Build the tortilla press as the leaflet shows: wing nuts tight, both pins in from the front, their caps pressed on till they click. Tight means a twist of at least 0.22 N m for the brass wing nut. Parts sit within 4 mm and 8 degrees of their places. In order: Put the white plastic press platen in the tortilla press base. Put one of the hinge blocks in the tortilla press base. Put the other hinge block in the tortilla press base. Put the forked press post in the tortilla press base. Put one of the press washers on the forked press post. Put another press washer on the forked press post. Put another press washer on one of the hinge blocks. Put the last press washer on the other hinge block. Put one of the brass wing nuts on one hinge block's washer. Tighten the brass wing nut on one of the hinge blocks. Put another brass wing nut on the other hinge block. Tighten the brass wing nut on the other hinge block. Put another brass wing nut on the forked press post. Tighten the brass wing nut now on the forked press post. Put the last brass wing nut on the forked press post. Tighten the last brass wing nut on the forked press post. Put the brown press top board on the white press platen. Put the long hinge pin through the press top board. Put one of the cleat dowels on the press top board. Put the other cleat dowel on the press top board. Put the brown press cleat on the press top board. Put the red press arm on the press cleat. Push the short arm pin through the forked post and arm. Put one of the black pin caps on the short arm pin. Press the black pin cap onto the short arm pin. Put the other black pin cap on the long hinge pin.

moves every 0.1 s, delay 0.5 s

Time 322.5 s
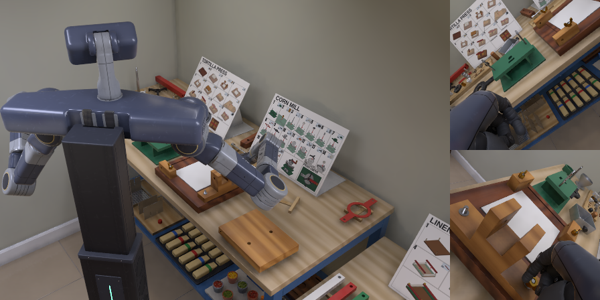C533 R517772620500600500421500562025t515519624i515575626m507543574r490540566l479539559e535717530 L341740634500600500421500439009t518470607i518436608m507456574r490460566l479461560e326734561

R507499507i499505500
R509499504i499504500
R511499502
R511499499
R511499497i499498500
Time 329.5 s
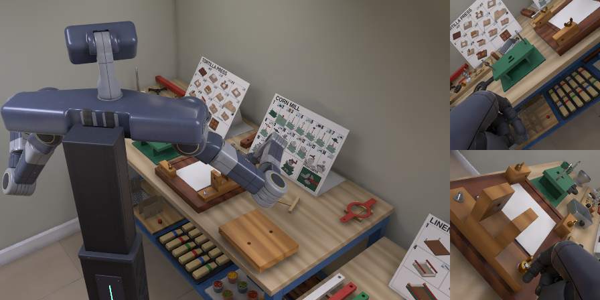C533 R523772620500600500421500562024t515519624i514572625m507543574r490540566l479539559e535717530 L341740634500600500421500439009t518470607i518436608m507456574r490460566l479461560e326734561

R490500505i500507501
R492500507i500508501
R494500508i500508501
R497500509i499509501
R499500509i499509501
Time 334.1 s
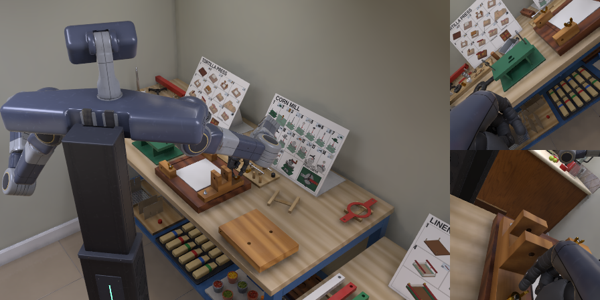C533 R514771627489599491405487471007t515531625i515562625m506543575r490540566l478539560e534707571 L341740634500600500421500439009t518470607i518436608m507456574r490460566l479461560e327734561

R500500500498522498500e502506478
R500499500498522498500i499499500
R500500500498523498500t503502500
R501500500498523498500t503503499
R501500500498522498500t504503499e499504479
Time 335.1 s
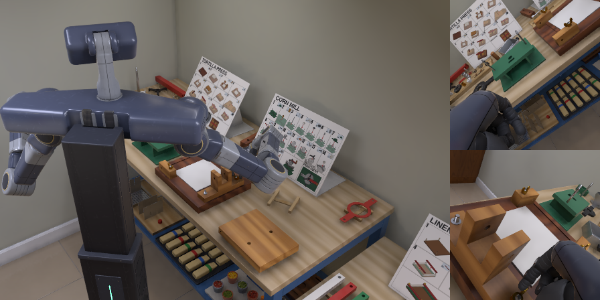C533 R514772627489599491416495554008t513529625i516562626m506543575r490540566l478539560e537715544 L341740634500600500421500439009t518470607i518436608m507456574r490460566l479461560e326734561

R502500500498523497500t509507499
R502500500498524497500t510507499
R503500500497524498500t511508499i498501500e498501490
R503500499497523498500t512509499
R503500499497523497500t514509499
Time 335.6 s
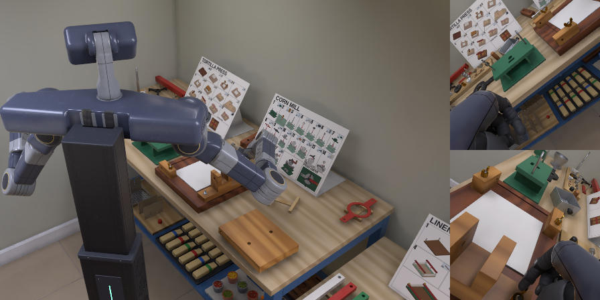C533 R514772627488599491445501584009t511529624i516562625m506543575r490540566l478539560e535717534 L341740634500600500421500439009t518470607i518436608m507456574r490460566l479461560e326734561

R503501499497523497500t515510498
R503501499497518498500t517510498
R503501499498512498500t518511498i497502500
R503501499498510498500t520512497
R501500499500498500500t521512497
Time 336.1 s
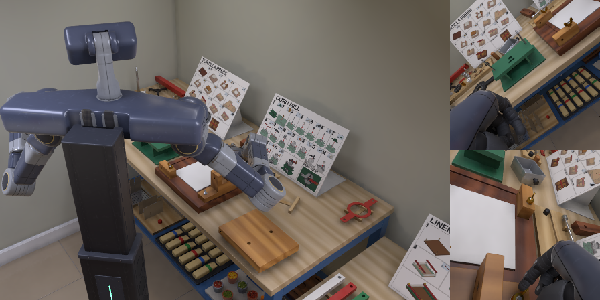C533 R513772627488599492484506598009t509529625i516562625m506543575r490540566l478539560e533719528 L341740634500600500421500439009t518470607i518436608m507456574r490460566l479461560e326734561

Rt522513496
Rt522513496i497502500
Rt522514495
Rt523514495
R501500499499499500500t524515495
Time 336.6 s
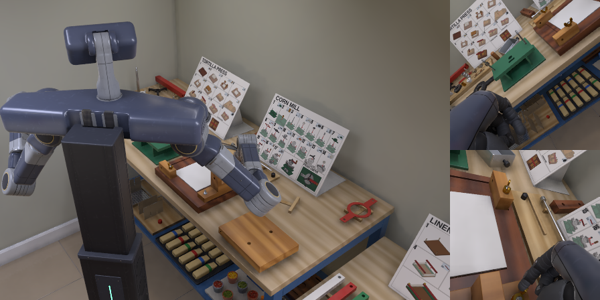C533 R513772628489599493506508600009t508528625i516562625m506543575r490540566l478539560e530722528 L341740634500600500421500439009t518470607i518436608m507456574r490460566l479461560e326734561

R501500499499493500500i496502500
R502501499499486500500t525516494
R502500499499483501500
R501498499500484501500i497502500
R501492500501485501500
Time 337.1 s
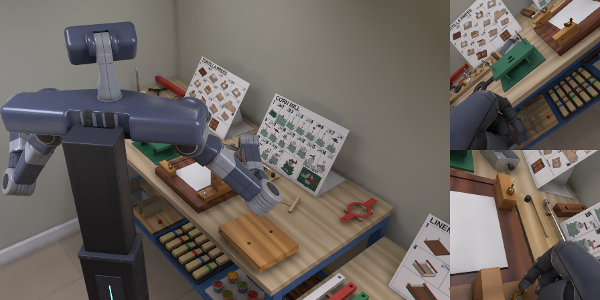C533 R513772627488599493499507600009t511529624i516562625m506543575r490540566l478539560e531721527 L341740634500600500421500439009t518470607i518436608m507456574r490460566l479461560e326734561

R501484501501488501500t519515494
R501478502t515515494e510487506
R501481500t494500500i499497499
R500489499t486489505i500498500
R500496499500500500500t485487505
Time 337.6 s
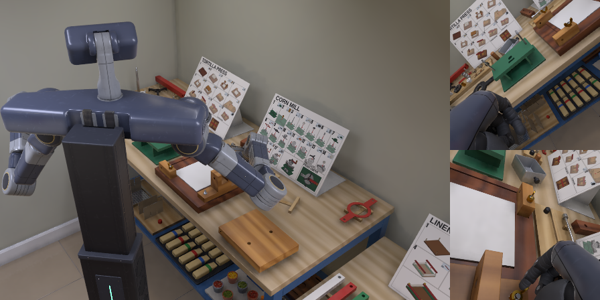C533 R514772627489599491472506596008t518531624i515563625m506543575r490540566l478539560e534718530 L341740634500600500421500439009t518470607i518436608m507456574r490460566l479461560e326734561

Rt488492503
hold
R500500499 Li500499500
Lt500504505i498494507
Lt500517515i497480516
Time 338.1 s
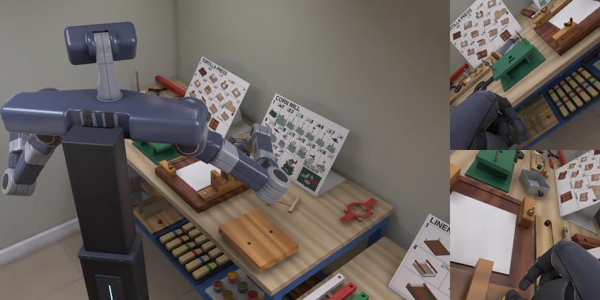C533 R515763628489599491465505594003t523535623i515563626m506543575r490540566l478539560e538713532 L341740634500600500421500439009t518470607i518436608m507456574r490460566l479461560e326734561

Lt501531517i497466515
Lt501535511i500467507
Lt498526502i501480500
Lt497513499i501492499
hold
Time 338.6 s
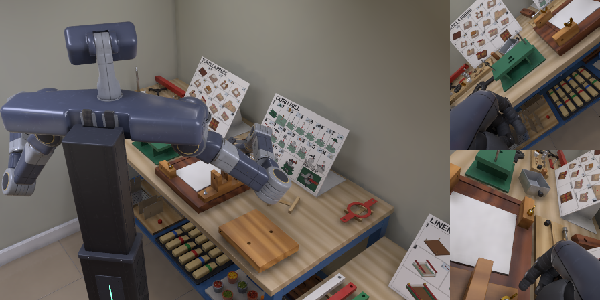C533 R515763628489599491465505594007t516532624i515563626m506543575r490540566l478539560e538713532 L341740634500600500421500439018t518475613i516428617m507456574r490460566l479461560e326734561

Li500499500
hold
L501499501500498500500t500490501i500505501
L505499507500494500500t500484501i500511501
L511500515500489500500t500485501i500511501
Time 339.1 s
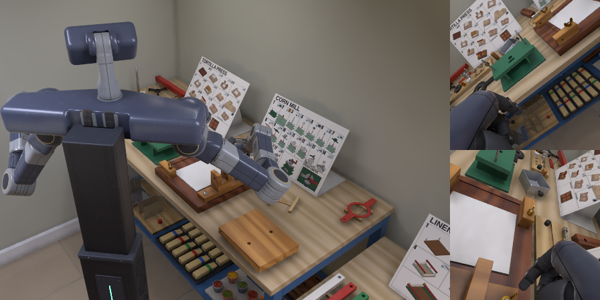C533 R515764628489599491465505594007t516532624i515563626m506543575r490540566l478539560e538713532 L341740634500600500421500439071t516512623i515394624m507456574r490460566l479461560e326734561

L515500521500485500500t500488500i500514500
L517500524500482500500t499487500i499514500
L517500525501481500500t499486500i499513500
L517500525501481500500t500487500i500513500
L517499524501482500500t500490500i500512500
L517499524501482500500t500492500i500512500
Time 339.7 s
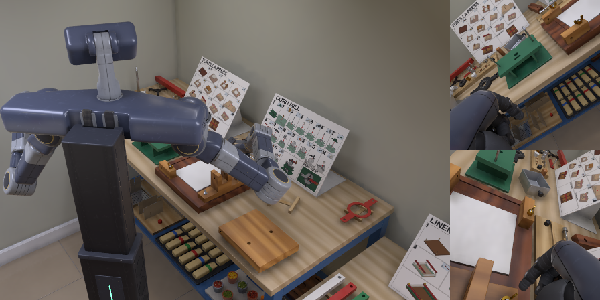C533 R515763628489599491465505594007t516532624i515563626m506543575r490540566l478539560e538713532 L344740639500600499429499430051t516497624i515406625m507456574r490460566l479461560e328735564

L517500525500481500500t500492500i500512500
L518500525500481500500t500490500i501510500
L517500525501481500500t501498499i501503499e504493521
L517500525501481500500t500500499i500501500
L517501525500481500500t500500499i500501500
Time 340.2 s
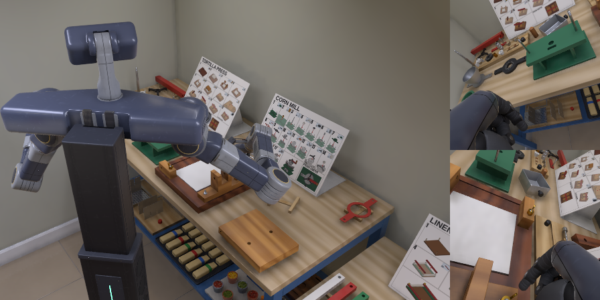C533 R515764628489599491465505594007t516532624i515563626m506543575r490540566l478539560e538713532 L353740652500600499454500411024t515480625i515425625m507456574r490460566l479461560e331735570

L517501525501481500500t500493499i500507499m500500499r500500499l500500499
L517501525501481501500t501488498i502512497m500500497r500500497l500500497
L517501525501481501500t500502501i500499501m500500499r500500499l500500499
L517501524500482500500t500503501i500497501m500500501r500500501l500500501
L517501524500482500500t500499500i500501500m500500501r500500501l500500501
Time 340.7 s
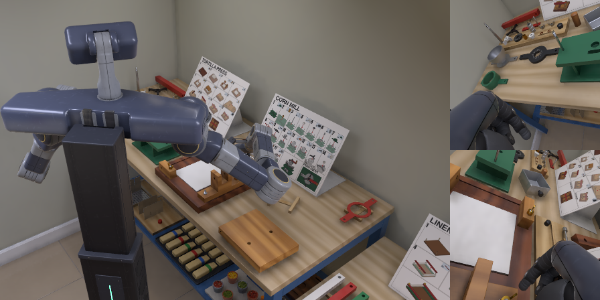C533 R515764628489599491465505594007t516532624i515563626m506543575r490540566l478539560e538713532 L363740668500600499492499400011t515472624i515436625m507456574r490460566l479461560e334731584

L517502525501481500500t500501500i499500500m500500502r500500501l500500501
L517502525501481500500t500496499i500504499m499500500r500500499e521483528
L517502524501481500500t499501501i499496501m500500501r500500501e523481528
L515502522501483500500
L512502518500486500500r500500501
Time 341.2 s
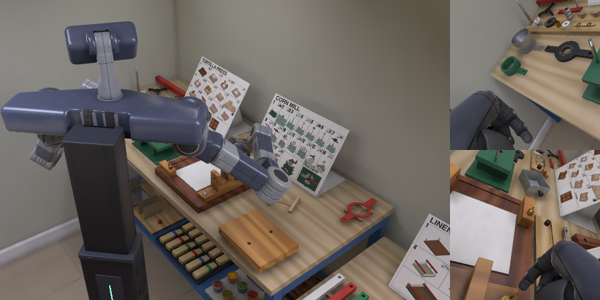C533 R515764628489599491465505594007t516532624i515563626m506543575r490540566l478539560e538713532 L373741682500600499527499404006t515469624i516440625m507456573r490460565l478461559e343725600

L508501512500490500500
L504500505
L500500500501499500500
hold
hold
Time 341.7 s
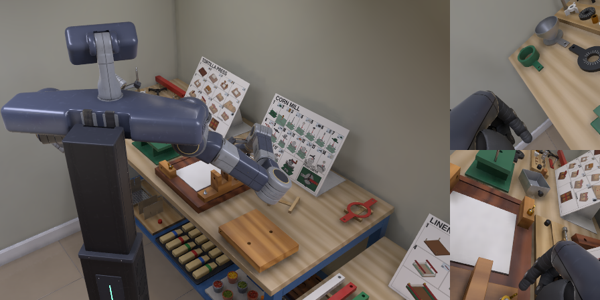C533 R515764628489599491465505594007t516532624i515563626m506543575r490540566l478539560e538713532 L381742695500600500555500417004t515467624i516440625m506456574r490460566l478461559e353718611

hold
hold
hold
L498500499
hold
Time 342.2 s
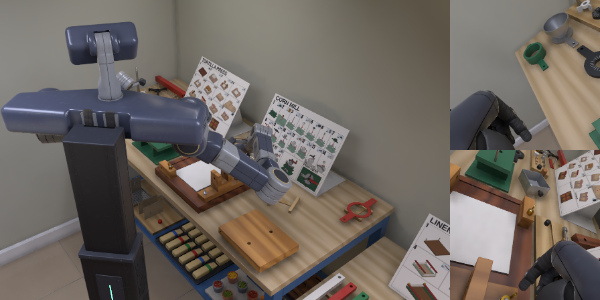C533 R515763628489599491465505594007t516532624i515563626m506543575r490540566l478539560e538713531 L384743698500600500563500422005t515467624i515439625m507456574r490460566l478461559e357715614

hold
L499499499
hold
B500501497
B500502490
B499504480
B498505471
B498507462
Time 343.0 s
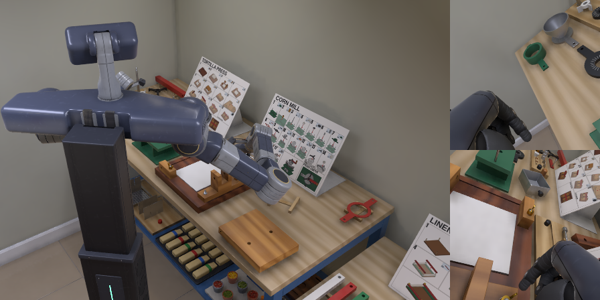C533 R515764628489599491465505594007t516532624i515563626m506543575r490540566l478539560e538713532 L383743698500600500563500422005t515467624i515439625m507456574r490460566l478461559e357715614

B498509454
B498511446
B498512440
B498513434
B497514429
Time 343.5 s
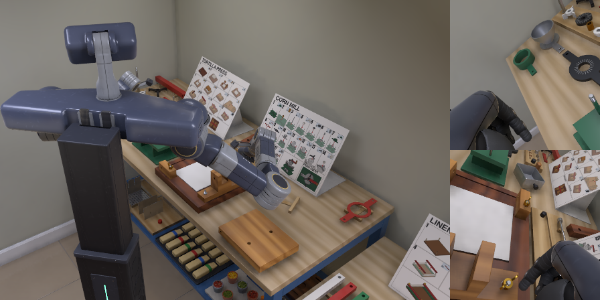C533 R521764619488599492473505596007t516532624i515563626m506543575r490540566l478539560e535713521 L396743700500600500556500417005t515467624i515439625m507456574r490460566l478461559e363715619

B497514424
B497515421
B497515420
B497516419
B498516420
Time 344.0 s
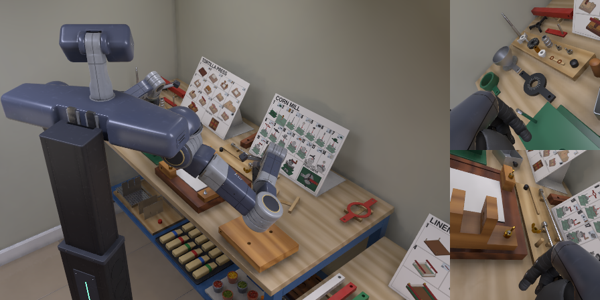C533 R533764593487599495496505600007t516532624i515563626m506543575r490540566l478539560e524713494 L431743701500600500535500406005t515467624i515439625m507456574r490460566l478461559e379715630

B498515421
B497514424
B497514428
B497513433
B498512438
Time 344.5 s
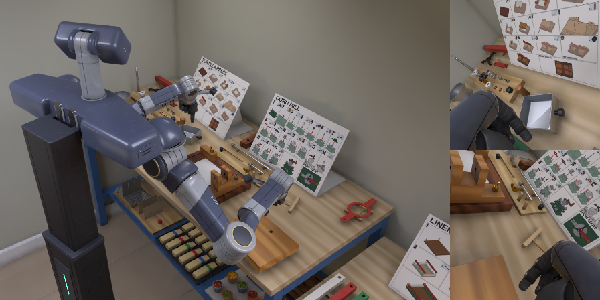C533 R539764556486599499527505596007t515532624i515563626m506543575r490540566l478539560e501713465 L474743690500600500505500400005t515467624i515439625m507456574r490460566l478461559e404715638

B498511445
B498509452
B498507460
B499506469
B499505478
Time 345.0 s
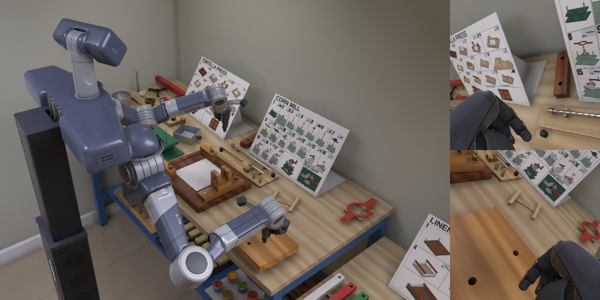C533 R535764523486599503551505586007t515532624i515563626m506543575r490540566l478539560e474713445 L508743670500600500478500402005t515467624i515439625m507456574r490460566l478461559e426715638

B499503488
hold
hold
hold
hold
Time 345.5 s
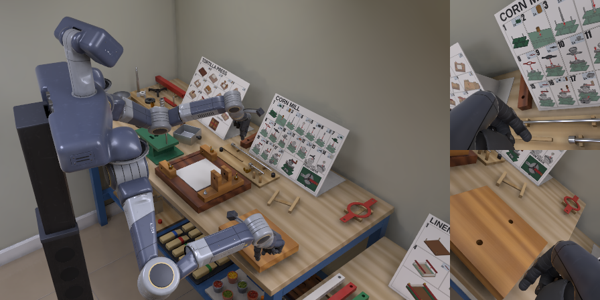C533 R530764507487599505563505578007t515532624i515563626m506543575r490540566l478539560e458713438 L523743656500600500465500406005t515467624i515439625m507456574r490460566l478461559e438715636

L499510500
L498522500
L498533500
L499539501
L499542500
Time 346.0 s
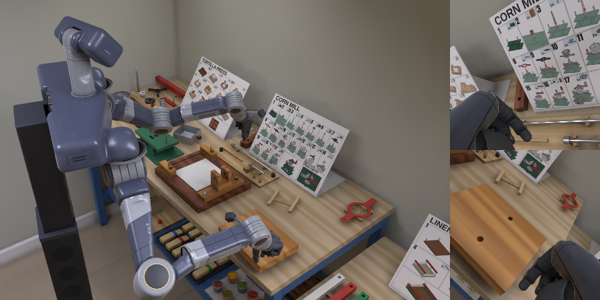C533 R529764506487599505563505577007t515532624i515563626m506543575r490540566l478539560e457713438 L524743655500600500464500407005t515467624i515439625m507456574r490460566l478461559e438715636

L499540500
L499532500
L498522501
L498511500
hold
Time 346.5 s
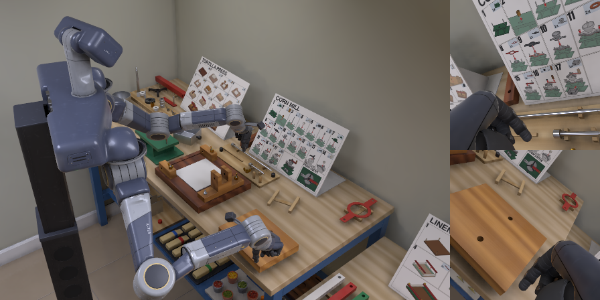C533 R529764506487599505563505577007t515532624i515563626m506543575r490540566l478539560e457713438 L524761655500600500464500407005t515467624i515439625m507456574r490460566l478461559e435721632

hold
hold
hold
hold
hold
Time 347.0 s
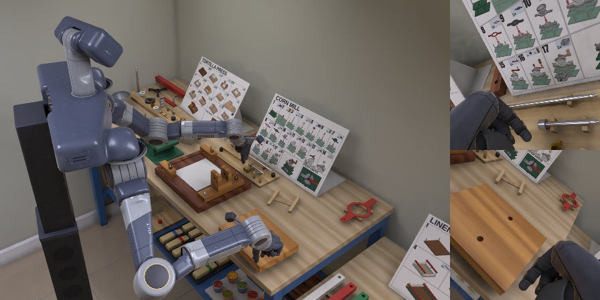C533 R529764506487599505563505577007t515532624i515563626m506543575r490540566l478539560e457713438 L524772655500600500464500407005t515467624i515439625m507456574r490460566l478461559e434723630

hold
L498511501500498500500
L498522501500497500500e503499497
L498525500
L498520501500499499500
L498512500
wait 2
L499499501
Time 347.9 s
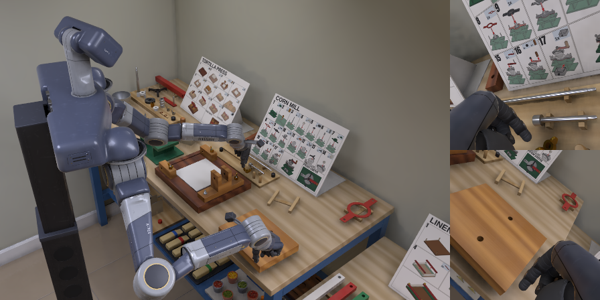C533 R529764506487599505563505577007t515532624i515563626m506543575r490540566l478539560e457713438 L524779655500600500467500406005t515467624i515439625m507456574r490460566l478461559e435724629

hold
Lt500495500i500503500
Lt500494500i500504500
Li500505500
Lt500495500i500505500
Lt500495500i500505500
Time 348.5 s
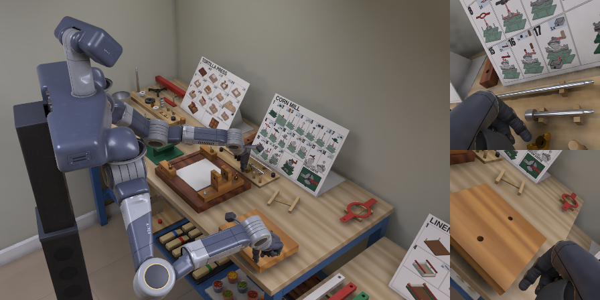C533 R529764506487599505563505577007t515532624i515563626m506543575r490540566l478539560e457713438 L523783656500600500467500405005t515467624i515439625m507456574r490460566l478461559e435724628

Lt500495500i501505500
Lt501497499i501504499
Lt501492496i501509496m500500498r500500498l501500499
Lt502486494i503514494m500500497r500500497l501499497
Lt502485494m500500497
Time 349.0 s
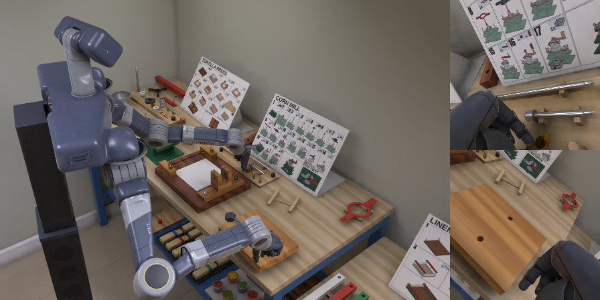C533 R529764506487599505563505577007t515532624i515563626m506543575r490540566l478539560e457713438 L523782656500600500467500405000t515461625i516444626m507456574r490460566l478461559e435724628

L498497500m500500497r500500497
L498486500i501514494m500500497r500500497l501500498
L498472499m500500497l500500498
L496459497500502500500t502487495m500500497r500500497l500500498
L493451494499504500500m500500497l500500498
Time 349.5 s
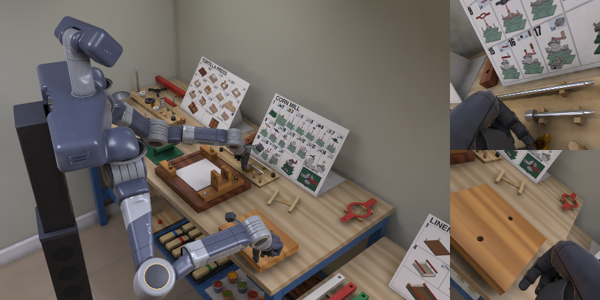C533 R529764506487599505563505577007t515532624i515563626m506543575r490540566l478539560e457713438 L524783656500600500467500405000t515459624i518446626m507456572r490460564l479460557e435724628

L490448491499504501500m500500497r500499497l500499498e497493512
L488448488500504501500
L485450484500505500500m500500497r500499498l500499498
L482452480500505500500
L477457476500504501500m500499498r500499498l500499498
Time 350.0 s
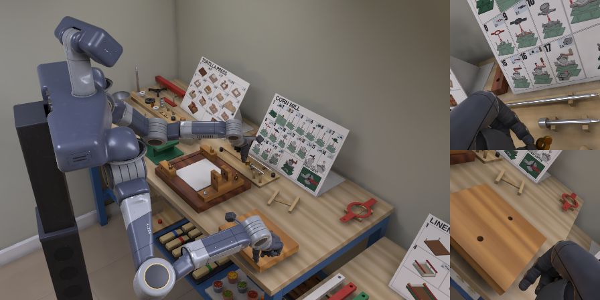C533 R529764506487599505563505577007t515532624i515563626m506543575r490540566l478539560e457713438 L522766654501600500465500406000t515459624i517446625m507456567r490460560l479460554e433724631

L474462471499504501500
L470470467499505501500e498500502
L469478465500505501500r499498499e497502500
L474489472500503501500e497505497
L482498479499502501500e497505497
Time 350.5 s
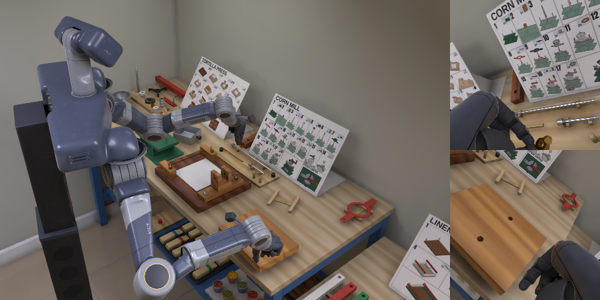C533 R529764506486599505563505577007t515532624i515563626m506543575r490540566l478539560e457713438 L514740644501600501457501410000t515459624i517446625m507456564r490459557l478459551e431722635

L488499482499502500500e497491513
L487500483500502500500e496469535
L483503486500502501500e495470533
L477512480499502501500e493485518
L472521470499503500500e492496509
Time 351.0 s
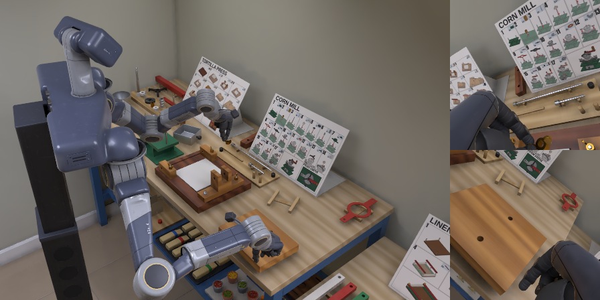C533 R529764506487599505563505577007t515532624i515563626m506543575r490540566l478539560e457713438 L500730629501600500451500413000t515459624i517446625m507455563r489457556l478458550e430724635

L473531469500504500500e489503505
L476539473500505501500t504487495e486512499
L481545479499505501500e482518495
L485548484499505500500e480519495
L489542489499504500500e483514496
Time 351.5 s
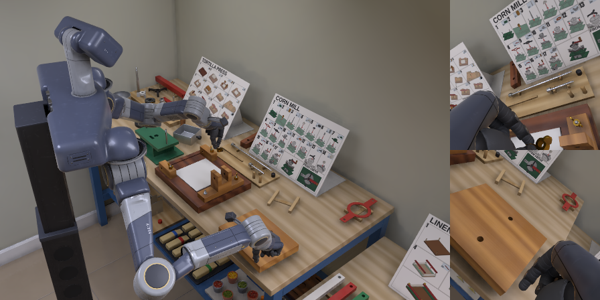C533 R529764506487599505563505577007t515532624i515563626m506543575r490540566l478539560e457713438 L490735617501600500447501415000t515459624i517446625m507455563r489457556l478458550e426714647

L493532493
L496518497500501500500
hold
hold
hold
